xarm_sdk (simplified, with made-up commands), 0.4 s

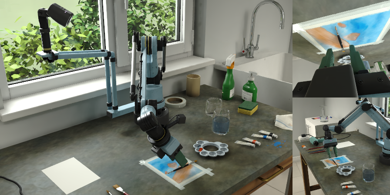R 365 -183 44, 2 57 -82, -100 4 0, 39. Camera 1047 -846 637, -73 57 -36, 62 78 -2
arm.set_servo_cartesian([365.3, -183.2, 44.3, 179.8, 35.1, -92.3])
arm.set_gripper_position(349)

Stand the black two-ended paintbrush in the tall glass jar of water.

arm.set_servo_cartesian([365.4, -173.9, 21.0, 179.8, 35.1, -92.3])
arm.set_gripper_position(0)
